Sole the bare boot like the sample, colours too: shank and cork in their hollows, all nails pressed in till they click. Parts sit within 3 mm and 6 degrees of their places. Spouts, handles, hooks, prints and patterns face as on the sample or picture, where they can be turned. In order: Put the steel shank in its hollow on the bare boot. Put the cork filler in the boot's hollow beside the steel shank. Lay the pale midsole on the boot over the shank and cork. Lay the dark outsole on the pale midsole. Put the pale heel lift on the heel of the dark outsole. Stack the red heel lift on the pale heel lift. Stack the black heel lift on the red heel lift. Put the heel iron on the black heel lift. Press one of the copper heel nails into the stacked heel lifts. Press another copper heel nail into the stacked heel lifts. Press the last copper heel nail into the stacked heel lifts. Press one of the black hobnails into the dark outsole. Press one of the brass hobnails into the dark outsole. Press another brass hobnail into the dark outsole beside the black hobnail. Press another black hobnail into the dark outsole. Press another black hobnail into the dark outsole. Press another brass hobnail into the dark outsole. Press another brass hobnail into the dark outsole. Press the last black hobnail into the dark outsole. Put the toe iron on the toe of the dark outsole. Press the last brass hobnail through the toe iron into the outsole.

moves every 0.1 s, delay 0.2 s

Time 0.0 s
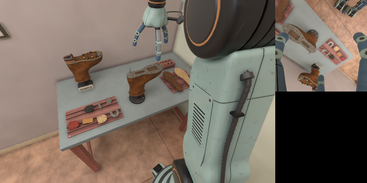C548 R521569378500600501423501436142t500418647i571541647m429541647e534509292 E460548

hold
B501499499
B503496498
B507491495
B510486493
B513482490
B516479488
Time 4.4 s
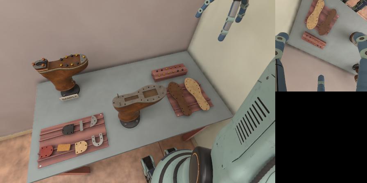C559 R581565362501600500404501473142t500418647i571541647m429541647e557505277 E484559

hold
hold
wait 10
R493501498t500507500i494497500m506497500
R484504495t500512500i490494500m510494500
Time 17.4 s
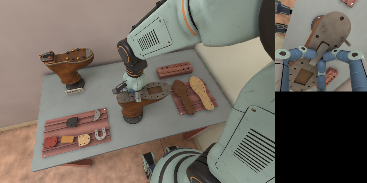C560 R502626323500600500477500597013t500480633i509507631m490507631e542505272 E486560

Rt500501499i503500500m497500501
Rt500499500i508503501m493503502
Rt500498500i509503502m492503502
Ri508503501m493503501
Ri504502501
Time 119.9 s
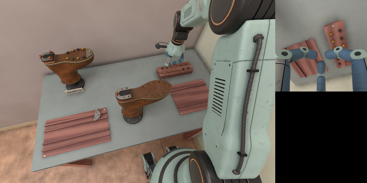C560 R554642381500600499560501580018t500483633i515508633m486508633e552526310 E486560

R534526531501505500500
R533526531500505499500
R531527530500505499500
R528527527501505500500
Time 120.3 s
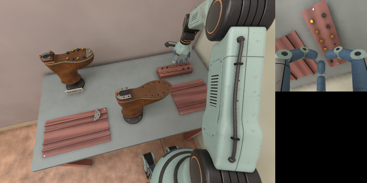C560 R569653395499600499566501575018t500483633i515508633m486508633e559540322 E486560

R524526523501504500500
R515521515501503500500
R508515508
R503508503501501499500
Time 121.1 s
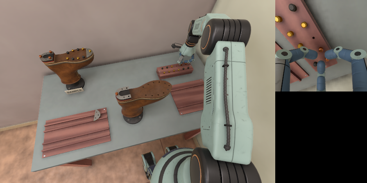C560 R582668407500600500572500570018t500483633i515508633m486508633e567562333 E486560

R500511500
R500513500
R500512500
R500510499
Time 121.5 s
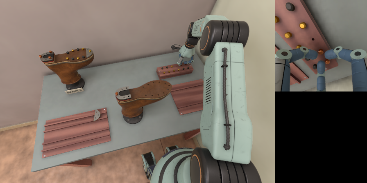C560 R582671407500600500572500570018t500483633i515508633m486508633e567563333 E486560

R500508500
R500505500
hold
hold
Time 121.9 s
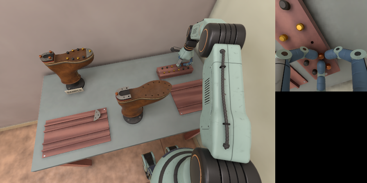C560 R582675407500600500572500570018t500483633i515508633m486508633e568566334 E486560

Rt500505500i495497500m504497500
hold
Rt500505500m504497500
Rt500505500i495497500m505498500
Rt500504497i493496495m507497495
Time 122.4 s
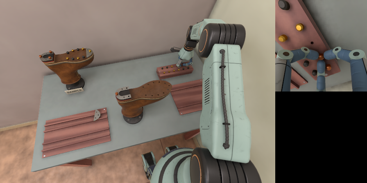C560 R582675407500600500572500570011t500487633i512507633m488507633e568566334 E486560

Rt500514489i481489482m519489482
Rt500522479i472484465m528484466
Rt500524477i470483462m529483463
hold
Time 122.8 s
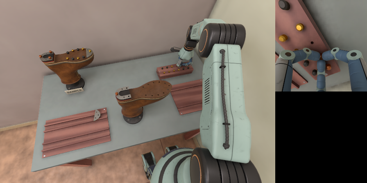C560 R582675407500600500572500570006t500489632i510506632m490506632e568566334 E486560

Rt500521481i474483469m528485469
Rt500518484i478485475m526487474
Ri477485474
Rt500520481i475483470m528486469
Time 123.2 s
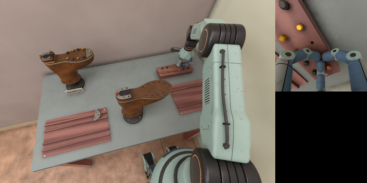C560 R582675407500600500572500570006t500489632i508506632m489505632e568566334 E486560

R500500500t500523477i472482463m531484462
R500493500
R500485500t500522479i473482466m530485465
R500480500t500519482i476484471m527486471
R499478499t500517485i479485476m525488475
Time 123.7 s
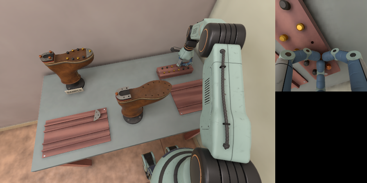C560 R582674407500600500572500570006t500489632i508506632m489505632e568565334 E486560

R495476495500499500500
R489474490500497500500
R480471481499495500500
R472469474499494500500
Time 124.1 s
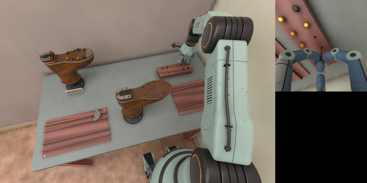C560 R581664406500600500571500570006t500489632i508506632m489505632e567558331 E486560

R467469470500494500500t500518484i478484474m526487473
R467472469500495501500t500520481i475483470m528486469
R466473469499495501500t500522478i473482465m530485464
R466473468499494500500t500523477i473481463m531485462
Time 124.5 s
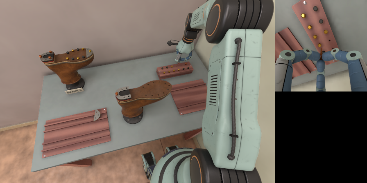C560 R570651396500600501565499576006t500489632i508506632m489505632e560541323 E486560

R466474468499494500500
R465474468499495500500
R465474467499495500500
R464474467499494501500
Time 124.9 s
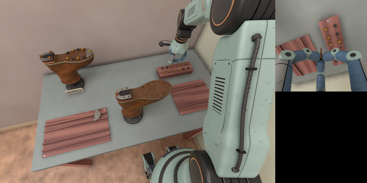C560 R555639382500600501559499581006t500489632i508506632m489505632e553526310 E486560

R465476468499494501500
R465476467499494500500
R465476467499495500500
R464476468499495500500
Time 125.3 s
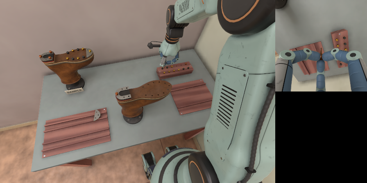C560 R540628368500600501551499586006t500490632i508506632m489505632e548515296 E486560

R465477468499494501500
R464477467499494501500
R464478466499494500500
R463479466499494500500
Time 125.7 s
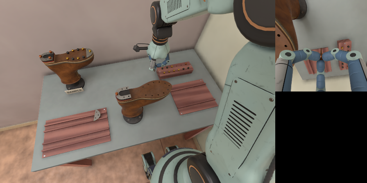C560 R524618353500600500544500590006t500490632i508506632m489505632e545508282 E486560

R463481466499494501500
R463483466500494501500
R466488468500495500500
R468493471499495500500
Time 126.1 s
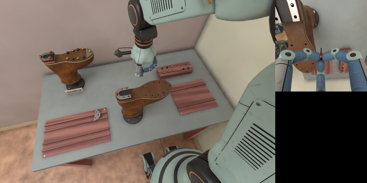C560 R508609338500600500535500594006t500490632i508506632m489505632e545504271 E486560

R475499479499496501500
R485504488499497501500
R493504494t499522478i474481465m531486464
Rt499519482i477482472m528488471
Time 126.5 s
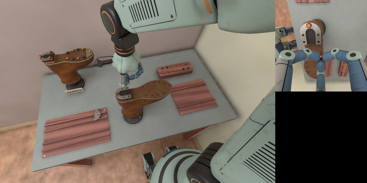C560 R495605326500600501529499596006t500490632i508506632m489505632e545503267 E486560

Rt499517485i480483476m526489475
Rt499517485
Rt499517485
R500502500
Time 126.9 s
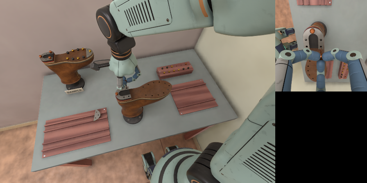C560 R493606324500600500527500596006t500489632i509506633m489505632e545503267 E486560

R501504500
R501504500
R500504499
R500506499
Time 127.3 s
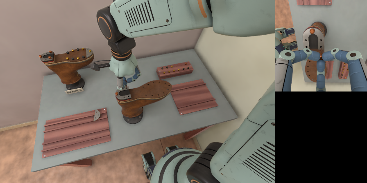C560 R493607324500600500527500596006t500489632i509506633m489505632e544503267 E486560

R500507500
R500508501
R500509500
R500510500
